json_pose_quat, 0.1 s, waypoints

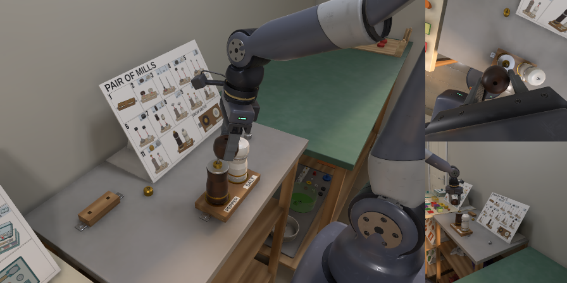R 399 -32 207, 13 11 -99, 65 -76 0, 55. Base. Camera 95 489 648, 45 -68 -58, -83 -55 1
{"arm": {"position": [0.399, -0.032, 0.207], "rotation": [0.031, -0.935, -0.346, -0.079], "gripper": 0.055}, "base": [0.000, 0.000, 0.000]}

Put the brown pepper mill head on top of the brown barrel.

{"arm": {"position": [0.422, -0.045, 0.203], "rotation": [0.033, -0.936, -0.341, -0.077], "gripper": 0.045}}
